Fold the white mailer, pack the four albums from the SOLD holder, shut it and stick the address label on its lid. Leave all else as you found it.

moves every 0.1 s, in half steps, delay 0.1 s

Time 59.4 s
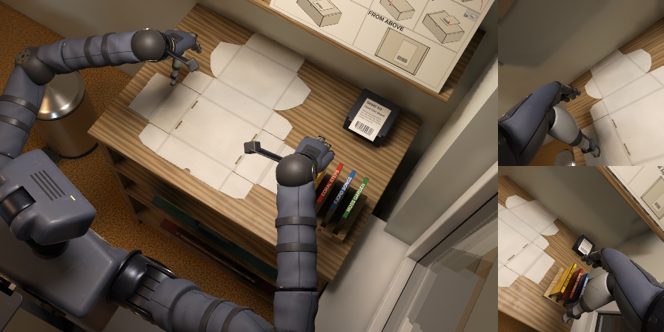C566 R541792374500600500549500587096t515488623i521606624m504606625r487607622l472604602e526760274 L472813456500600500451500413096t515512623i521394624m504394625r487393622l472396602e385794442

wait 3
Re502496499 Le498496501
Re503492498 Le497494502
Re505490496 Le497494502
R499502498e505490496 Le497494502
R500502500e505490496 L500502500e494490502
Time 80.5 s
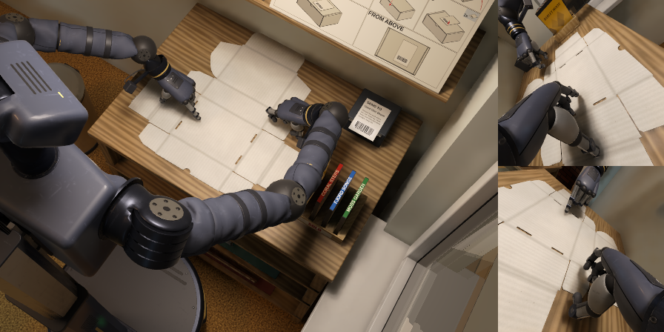C566 R539861436491599506421489561030t516516607i516579608m506543574r490540566l479539559e531792355 L466862452500600500412500547071t515512623i515395624m506456574r490460566l479461560e374784457

hold
L497512500i500499500
R501504504500500500500 Lt500498501
Li501499500
R501502502 L497514500
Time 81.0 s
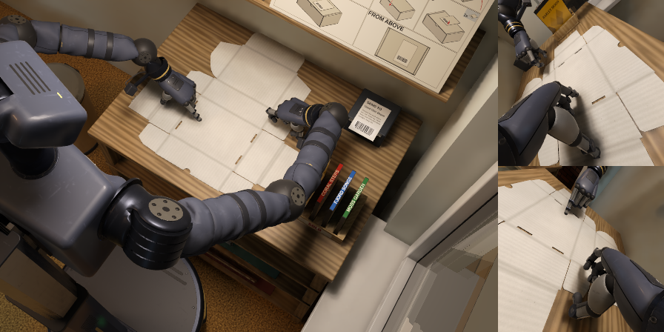C566 R539861436492599506421489561030t516516607i516579608m506543574r490540566l479539559e530792355 L466864452501600500411500547073t515514622i515395624m506456574r490460566l479461560e374784456

R503512500 L496522501t500497501
R501524502 L496530501
R498532504 L496532501i501498499
R496532508 Lt500496501
R496524511 Lt500495501
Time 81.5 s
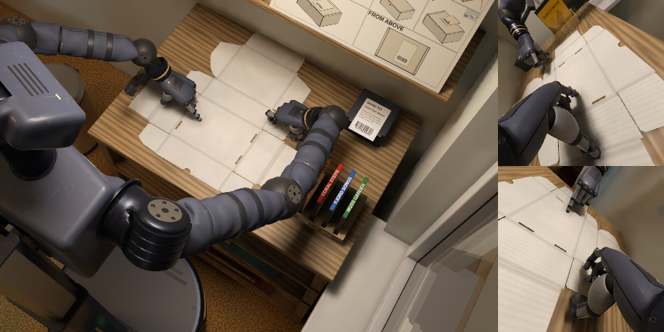C566 R539864435492599507421489561030t516516607i516579608m506543574r490540566l479539559e528793357 L466864452501600500411501546073t515514622i515395624m506456574r490460566l479461560e375785456

R494512512 Lt499494502
R491504512 L494532499
R488504511500500500500 Lt499493502
R493498510 Lt499493502i500499499
R494492509502500503500
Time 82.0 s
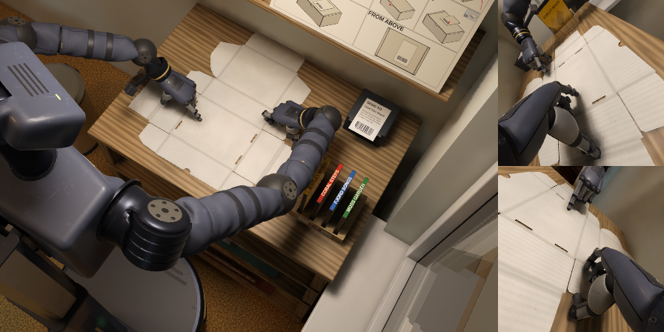C566 R537867437492599507421490561031t516515607i516579608m506543574r490540566l479539559e527794359 L466864452501600500411501546074t515514622i516394623m506456574r490460566l479461560e375785456

R496480508505500506500 Lt499492503i499500500
R494470509506500508500 Li499502501
R491460512507500512500t501503499e513494480 Lt499491503i500504502
R485456514508500514500t501503498e514494482 Lt499490503i500506502
R477456520511500514500t501504498e511500484 Li500508502
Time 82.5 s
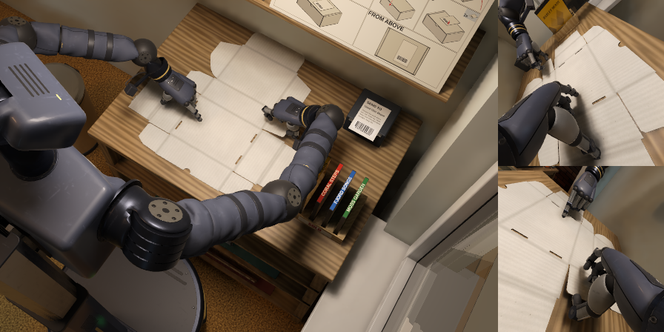C566 R536860438487599511422483561032t515514608i516579608m506543574r490540566l479539559e529794355 L467864452501600500411501546074t515515622i515395623m506456574r490460566l479461560e375785456

R469458526512500516500 Lt499489503i500509502
R461466532511504514500 Li500510503
R457476535506510511500 Lt500488504i501511503
R453488538503514508500 Lt500487504i501513503
R455498539505516506500 Lt500486504i501513503
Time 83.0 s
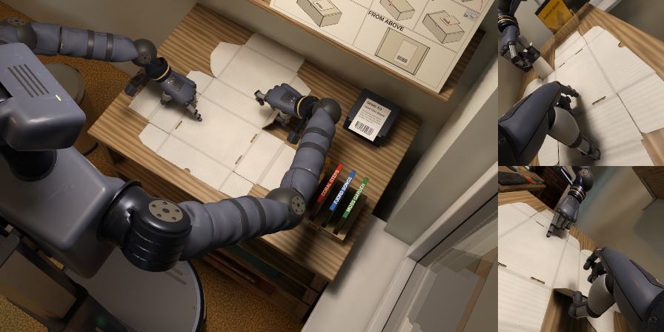C566 R527849443478595520427470561028t516518606i516579608m506543574r490540566l479539559e531794351 L467864452502600500411502546074t515515622i515396624m506456574r490460566l479461560e375785456

R456510538504516505500t500499500
R459522536502516503500t500498500 Lt500485504
R463534533500512503500t500497501
R467544530500508503500t500497501 Lt500484504
R474548525 Li501513503
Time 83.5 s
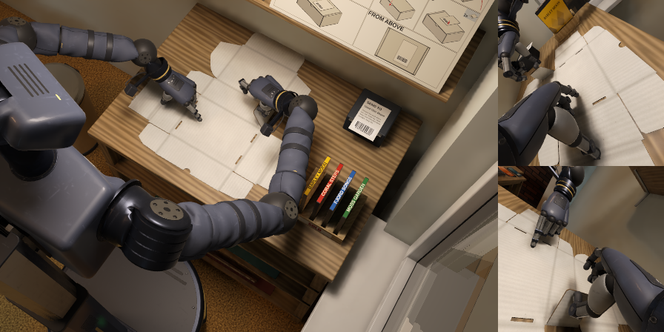C566 R516851452478594525437466570029t516517607i516579608m506543574r490540566l479539559e526800351 L467864452502600500411502546074t515515622i515396624m506456574r490460566l479461560e375785456

R480552520500502500500t499499500 Lt500483504
R488550514t499499500
R493546510e483506518 Lt500482504
R499530506 Lt500482505
R501516504 Lt500481505
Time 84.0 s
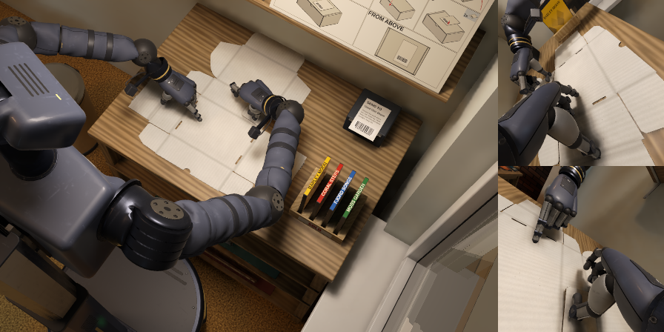C566 R510862456477594526438466571030t515515607i516579608m506543574r490540566l479539559e520803356 L467864452502600500411501546074t515515622i515395624m506456574r490460566l479461560e375785456

hold
R501516504 Lt500481505
Lt500481505
Lt500480505
hold
Rt501499500 Lt501480505
hold
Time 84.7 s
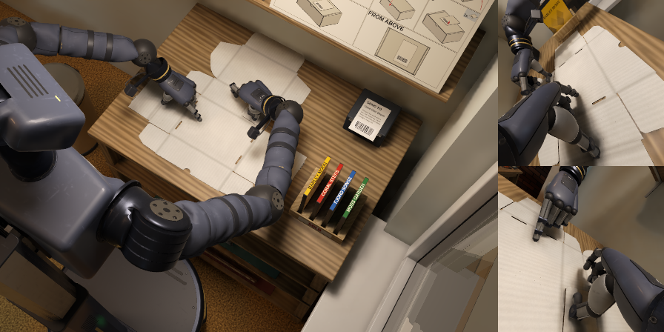C566 R510862456479594526438466571030t515516607i516579608m506543574r490540566l479539559e520803357 L466864452502600501411501546072t515513622i515395624m506456574r490460566l479461560e375785456

R504508502
R512482496 Lt501480504
R526456488 Lt501479504
R542446479501496502500
R547454472501490502500
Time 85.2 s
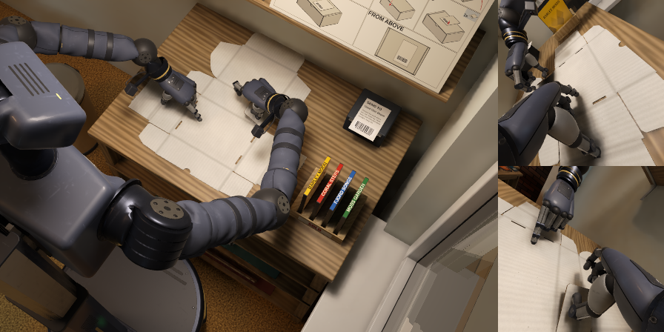C566 R513856454478594526438466571030t516515607i516579608m506543574r490540566l479539559e523802354 L467864452501600500411501546073t516513623i516395624m506456574r490460566l479461560e375785456

R547466472501488502500
R547474472498486501500t499500500 Lt500478505
R547478472498486501500
R545482466497486500500
R541500444492488493500e526482468
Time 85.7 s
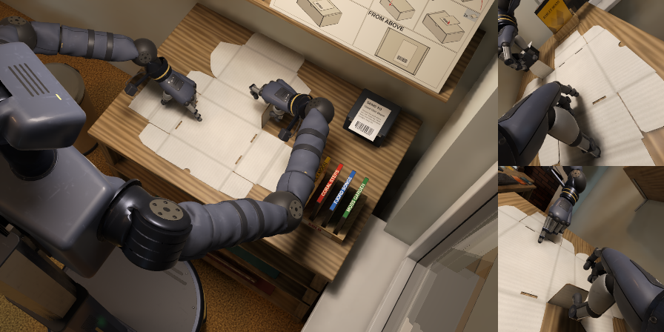C566 R525847445475594524430466563030t516515607i516579608m506543574r490540566l479539559e530797350 L467864452501600500411501546072t516513623i516395624m506456574r490460566l479461560e375785456

R533514427489490488500e529486445
R515524421489494488500
R495528421490496490500 Lt499479504
R475530424491498492500
R460534427492498493500
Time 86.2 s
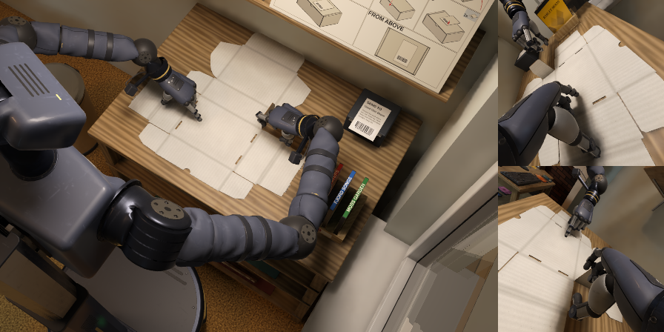C566 R530851424483598515423478560030t515515607i516579608m506543574r490540566l479539559e536794335 L466864452501600500411501546072t515513623i516395624m506456574r490460566l479461560e375785456

R453536428494498495500
R454534427494500495500e503492425
R456534428495500496500e503486428
R456534428495500496500
R454534427494500495500 Lt499478505
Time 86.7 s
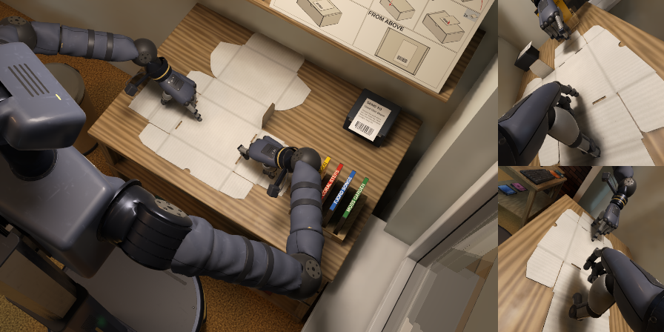C566 R517859403489599510422485561030t515515607i516579608m506543574r490540566l479539559e537793314 L466864452501600500411501546072t515513623i516395624m506456574r490460566l479461560e375785456

R460534437494500495500
R473534468
R488530497
R496520511
R494512512 Lt499479504
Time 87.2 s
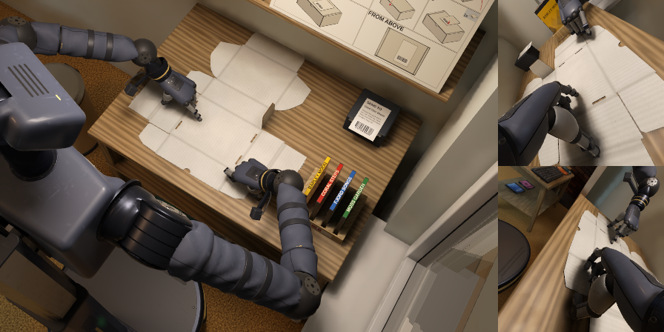C566 R510867392492599507422489561030t515515607i516579608m506543574r490540566l479539559e536792304 L466864452501600500411501546072t515512623i515395624m506456574r490460566l479461560e375785456

R490506513
R490504513t501501500 Lt499480504
R493498510t501501500
R494490509502500503500
R494478509506500508500t501503499 Lt500479504
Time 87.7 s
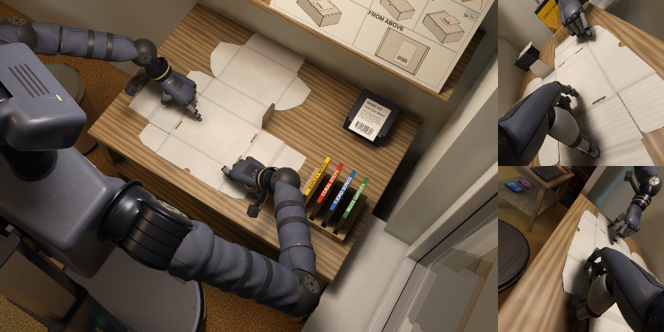C566 R508866394493599507422490561032t516514608i516579608m506543574r490540566l479539559e536793306 L467864452501600500411501546072t515513623i515395624m506456574r490460566l479461560e375785456

R492468509506500511500
R488460511507500512500t500504498 Li500514503
R482456516511500514500
R474454522512500516500t500505497 Lt500478505
R466458528512498516500
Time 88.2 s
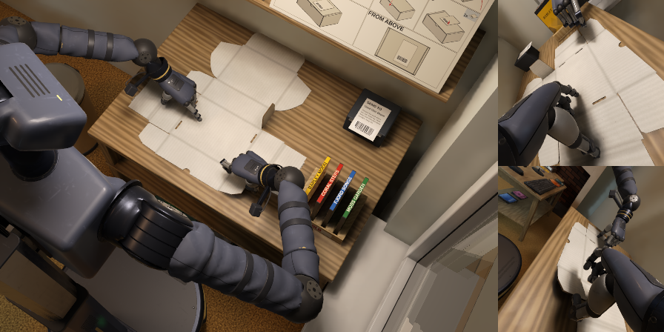C566 R506856395484598514423478560032t516514607i516579608m506543574r490540566l479539559e536791302 L467864452501600500411501546072t515513623i515395624m506456574r490460566l479461560e374785456

R457466533508498514500
R453478538506500511500
R452490539503500508500
R453500538502500506500t500498500e493520528
R455512537504500505500t500497501e490524530 Lt501480504
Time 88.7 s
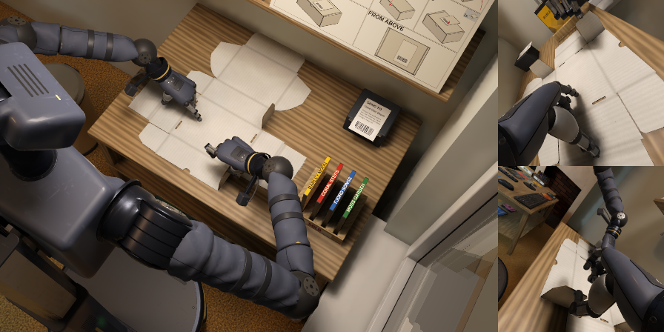C566 R494848403475595520425468558026t516520605i516579608m506543574r490540566l479539559e535793305 L466864452501600500411501546071t514512623i515395623m506456574r490460566l479461560e375785456

R458524534t500496501
R463536533t500496501
R467540530t500497500
R475546524t500498500
R483550518
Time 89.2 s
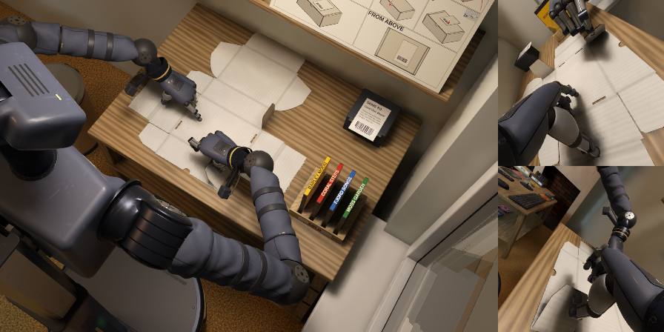C566 R483855410474594521426466558030t516516607i516579608m506543574r490540566l479539559e531801312 L466864452501600500411501546072t515513623i515395624m506456574r490460566l479461560e375785456

R490550513
R494542509
R499526506
hold
Lt501481504
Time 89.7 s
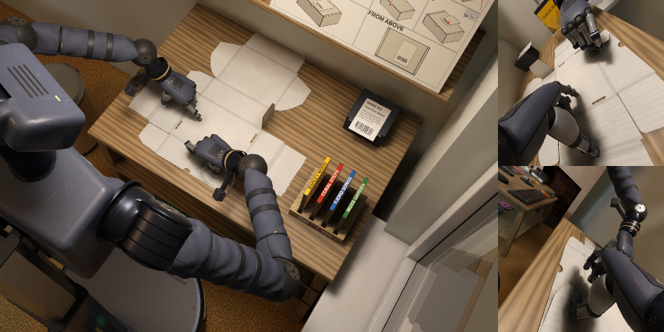C566 R481862411475594522426467558029t516516607i516579608m506543574r490540566l479539559e527805315 L466864452501600501411501546072t514513623i515395623m506456574r490460566l479461560e375785456

Lt502481504
Lt502482504
Li501513504
Lt502483504
R502508503 Lt502484504
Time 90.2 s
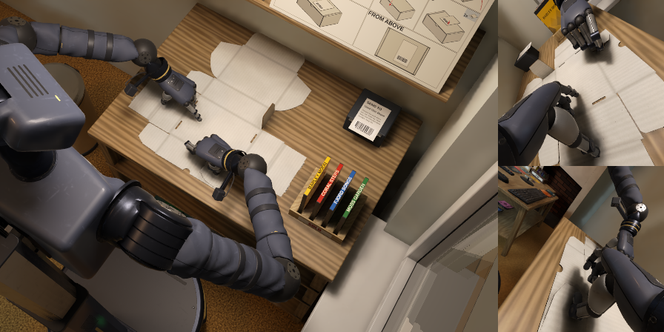C566 R481862411475594521426467558029t516516607i516579608m506543574r490540566l479539559e527805315 L466864452501600501411501547072t514513623i515396624m506456574r490460566l479461560e375785456

R512482496501498504500t500497501 Lt502485504
R524456489 Li501513503
R540446480 Lt501485504i501512503
R553452470498500501500t501500500
R569452465495500496500t500502500e535444463
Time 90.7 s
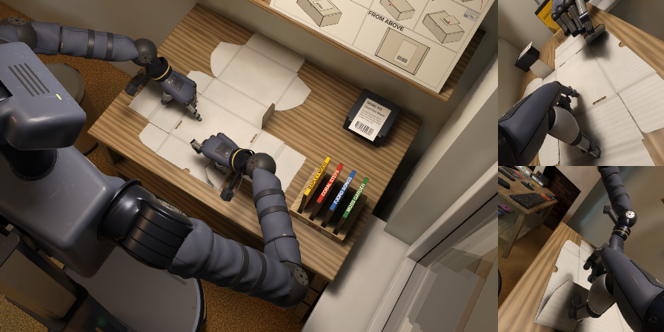C566 R487854408474594522426466558032t516514608i516579608m506543574r490540566l479539559e531801311 L467864452502600500411501547072t515513623i516396624m506456574r490460566l479461560e375785456

R570456470492500493500t500502499
R545476483
R516494498
Li500512503
hold
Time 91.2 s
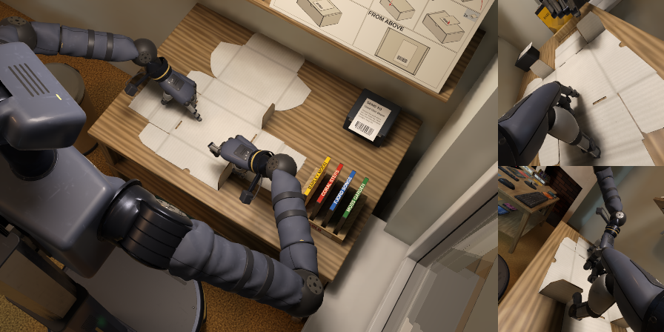C566 R498846402477596519425470559030t516516607i516579608m506543574r490540566l479539559e537791305 L467864452502600500411501546072t515513623i516396624m506456574r490460566l479461560e375785456

Lt500485504
hold
R502506506
R504508509
hold
hold
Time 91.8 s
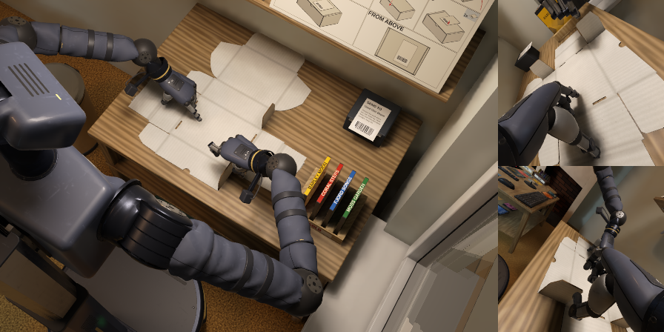C566 R498847402477596519425471559030t516516607i516579608m506543574r490540566l479539559e537792306 L467864452502600500411501546072t515513623i515396624m506456574r490460566l479461560e375785456

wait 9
Lt501484504
hold
hold
R499502531494500495500t499496505i499504506 L488512504t500487503i499514503
R495502559488500487500t499492512i499511516 L480492510t500485502i500516500
R491500574487500482500t499484516i499519515 L472484519497500500500i501514499
R489498571488500484500t499478511i500521507 L462484523t501492498i501509493
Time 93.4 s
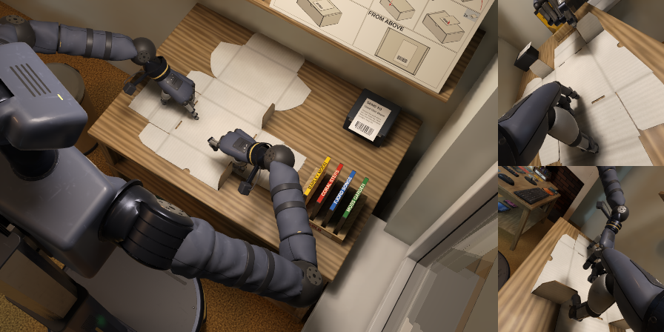C566 R498847408481597515423476560037t515512613i515585617m506543574r490540566l479539559e537793312 L465863452500600500412500547057t515504625i514405626m506456574r490460566l479461560e373784457

R488496567488500484500t500483503 L455490524498500497500t500492492i501510482
R489498566488500484500t501490499 L452496526498500494500t500489485i500508485e456494498
R491500567488500484500t500496499 L452502529498500494500t501490485i500502493
R491504564486500485500t500498500 L452506529496502495500t500494497i500503499
R493526540 L450506530496502495500t500488499i502512496m500500497r500500497l500500498
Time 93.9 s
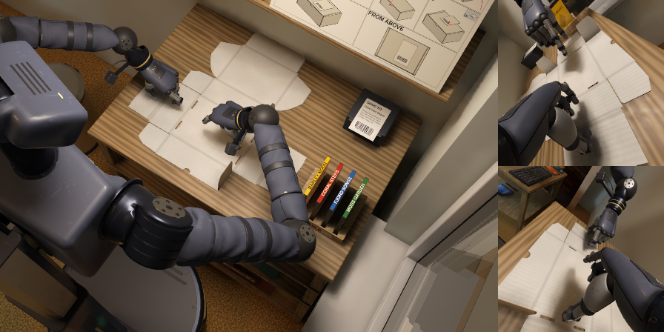C566 R495847426496600503421495561070t515489623i515606623m506543574r490540566l479539559e535796335 L454860459504600498412504547032t516486611i516421609m506456574r490460566l479461560e362782456

R497552512 L450504530496500495500t499500499i500501500m501500500r500499500l500499500
R500566497 L453502528496500495500t500503495i499495500m500500501r500500501
R500564497502500499500 L455502524496500495500r500500501l500500501
R500556500 L472502516
R498546501
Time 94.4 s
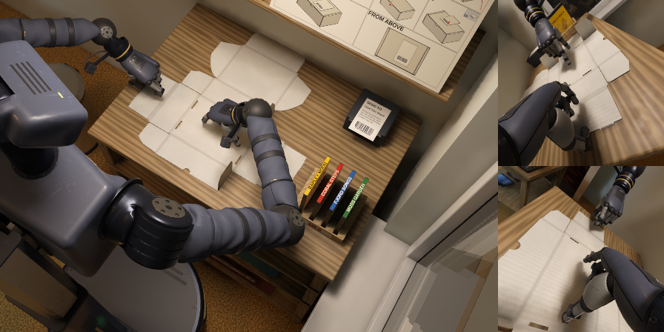C566 R495859431500600499421500561071t515488623i515606623m506543574r490540566l479539559e530800342 L441861466509599495412510547030t516484607i516422608m506457574r490460566l479461560e352783453

R500536500
R502536496
R501538494
hold
R504538495t500504501
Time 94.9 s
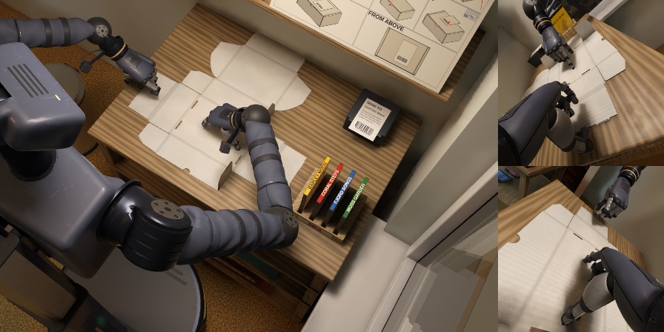C566 R494864432500600501421499561074t515485622i515605624m506543574r490540566l479539559e527802343 L439861466510599495412511547031t516485607i516421608m506456574r490460566l479461560e351783453

Ri501501500
Rt500505502 L504502505500500500500
Rt500506502
hold
Rt499507502i500501499 L504508505498502501500
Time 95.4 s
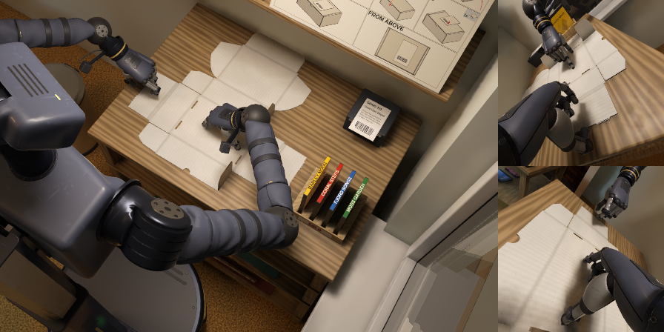C566 R494864432500600501421499561074t515485622i515605624m506543574r490540566l479539559e528802343 L439861467510599495412511547031t516485607i516421608m506456574r490460566l479461560e351783453

L505518506498506501500
Rt499508502 L506526505498506501500
L508532501e517510500
Rt500509503i501502499 L512528499
Rt500510503i501503499 L513516498
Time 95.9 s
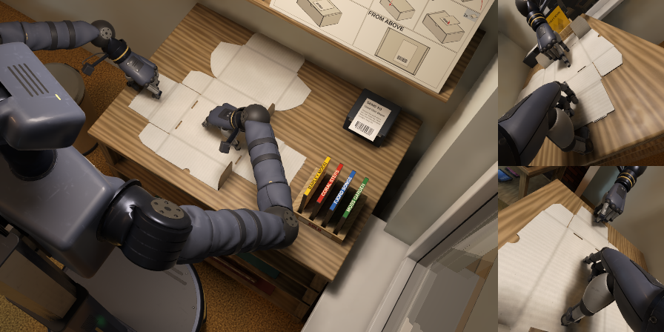C566 R494864432500600501421499561074t515485622i515604624m506543574r490540566l479539559e528802343 L440866466509599494414511550031t516485607i516421608m506456574r490460566l479461560e354785453

Rt500511503 L515508496
Rt499511503 L518506494
Rt499511503 L516502495
Rt499511503 L512496496499502498500t500499500
Rt499512503 L510488497496502495500
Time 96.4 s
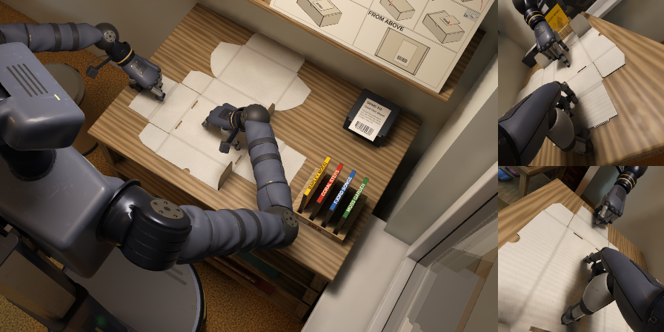C566 R494864432500600501421500562074t515486622i515606624m506543574r490540566l479539559e528802343 L442867465509599495414510550032t516486608i516421608m506456574r490460566l479461560e356786453

L510478497494500492500t500497499
L512470496493500490500t500496498
Rt498511502 L515466494493500490500
Rt498510502 L522464489492500489500t500495498
Rt498509502 L526464485490502487500t500495498
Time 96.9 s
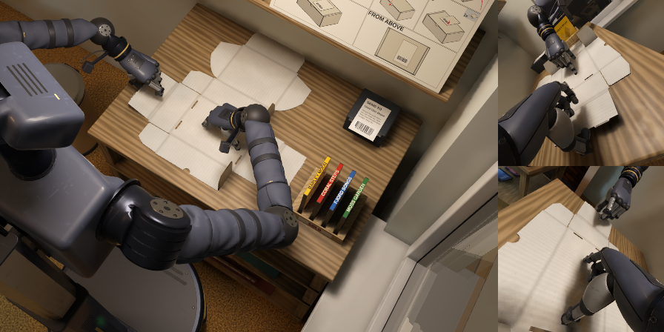C566 R494864432500600501421500562074t515486622i515606624m506543574r490540566l479539559e528802343 L443859465516598492415518549032t516487608i516421608m506456574r490460566l479461560e353785453

Rt498507501 L532466483489502486500t500494497
L537472479490500487500
L526478485493500490500e501498502
L504482499495502496500t499498499
L480492500501498504500t500501500
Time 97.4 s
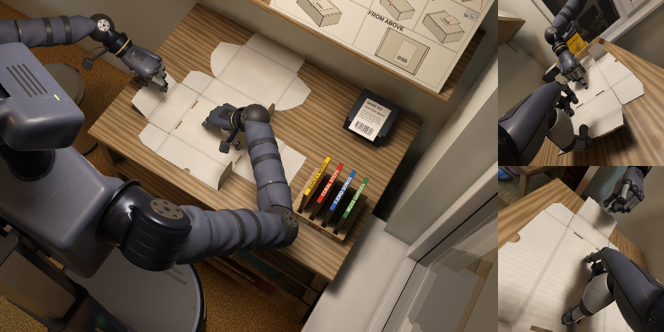C566 R495864432501600501421500562073t515486622i515607623m506543574r490540566l479539559e528802343 L448850461526596486417529548026t516480606i516421608m506456574r490460566l479461560e351784453

Ri499500500 L462514479507494512500t500503501
Rt497506501i499499500 L461530452508494517500t500504502
R499536496 L477528432505496514500t500503501
L490524424504498509500
Ri500498501 L495524424504500509500e492490503
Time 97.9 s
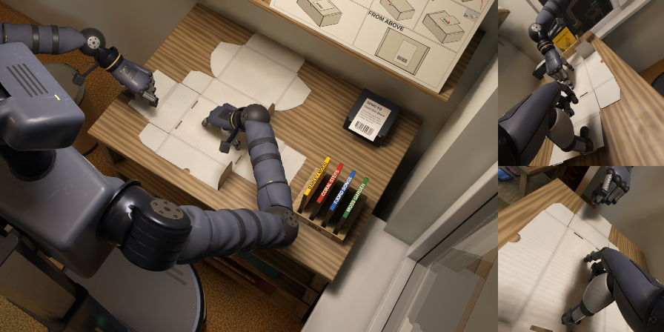C566 R495864432501600501421500562074t515486622i515607623m506543574r490540566l479539559e528801343 L440853449516598492413518546030t516484607i516421608m506456574r490460566l479461560e344780452

R502538496i500498501 L506534435504502509500e515500506
L526552455503502508500e540520507
Rt498507502 L533560475502500506500
Ri501497501 L526550491
L514530499
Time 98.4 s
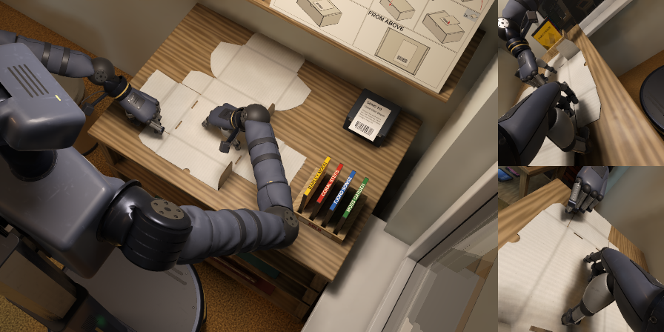C566 R494864432500600501421500562074t515485622i515606623m506543574r490540566l479539559e528802343 L444865436509599495412511547030t516484607i516421608m506456574r490460566l479461560e349783452

L512516499
Rt497508501i500498501 L513508498
L516506495
Ri500497501 L515502496
Rt496507501 L510496497497500500500t500499500
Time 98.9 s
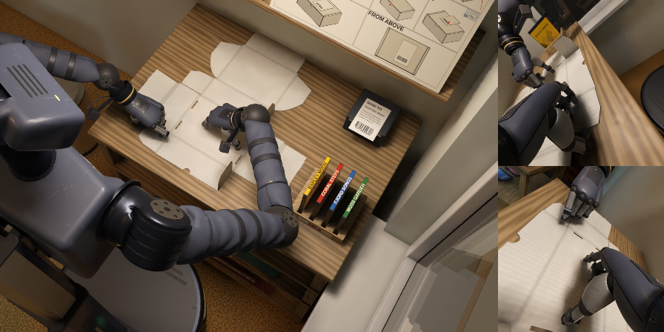C566 R495864432501600501421500562074t515486622i515607623m506543574r490540566l479539559e528802343 L446867435509599496412510547032t516486607i516421608m506456574r490460566l479461560e352786452

Rt497507501 L509486498495500496500
Ri500496501 L510474500494500492500
L513464498494500489500t500496498
Rt496507501i500495501 L517458492492500486500t500496498
L524454489489500486500
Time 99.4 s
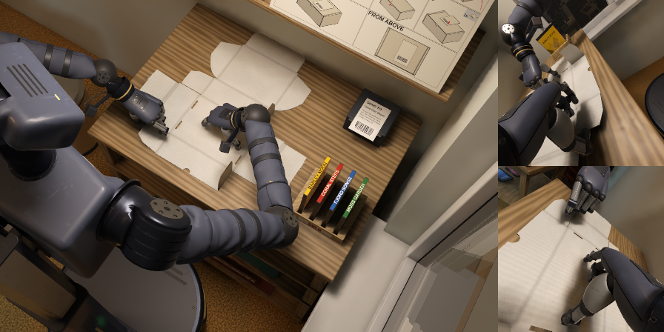C566 R495864432500600501421500562075t515485621i515607623m506543574r490540566l479539559e528802343 L447860434515599493413516546033t516487608i516421608m506456574r490460566l479461560e350784452

L532456483488502484500t500495498
Ri500493502 L540462477491502484500
Rt496508502i500491503 L547470472492500489500t500496498e520506503
Ri501489504 L553482470493500490500t500498499e532508506
Ri501487504 L554492469
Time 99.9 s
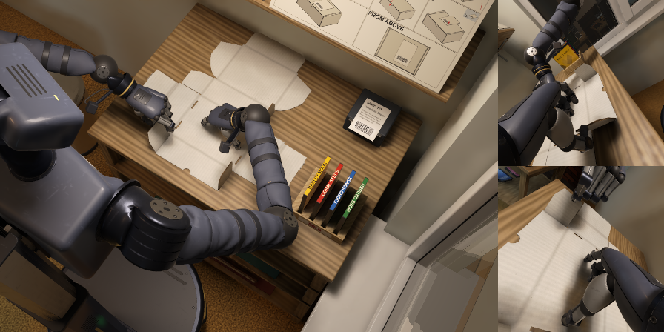C566 R494864432500600501421499562075t515485621i515606623m506543574r490540566l479539559e528802343 L455849428527595486416530545027t516481606i516421608m506456574r490460566l479461560e349784452

Ri501486504 L553504470496500495500t500502501
Ri501486504 L551516471t500503501
Rt497509502 L545526473496500498500
Ri501486503 L542536479t500504501
L537544482
